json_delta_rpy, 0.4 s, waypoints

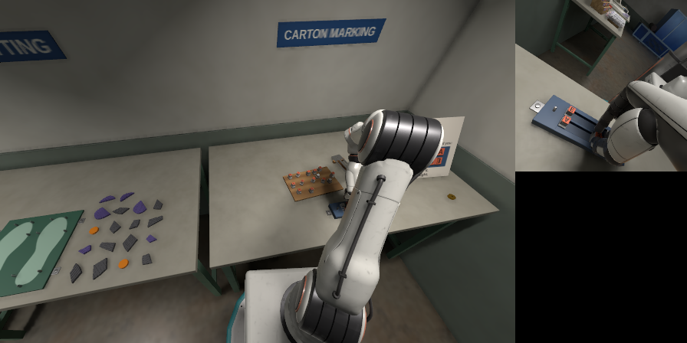R 441 -290 50, 0 0 -100, -100 -6 0, 1, tips 20 49 176, 23 78 178, 9 64 89, -15 61 80, -31 59 72. Base. Camera 21 152 729, 67 -3 -74, -5 -100 0

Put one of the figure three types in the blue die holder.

{"arm": {"position": {"x": -0.5, "y": 4.6, "z": -2.8}, "thumb": {"thumb_x": 1.5, "thumb_y": 8.9, "thumb_z": -2.7}, "index": {"index_x": 1.6, "index_y": -8.1, "index_z": -2.7}, "middle": {"middle_x": -0.1, "middle_y": -0.5, "middle_z": 0.0}, "ring": {"ring_x": -0.3, "ring_y": 0.5, "ring_z": -0.3}, "little": {"little_x": 0.6, "little_y": -0.1, "little_z": 0.0}}}
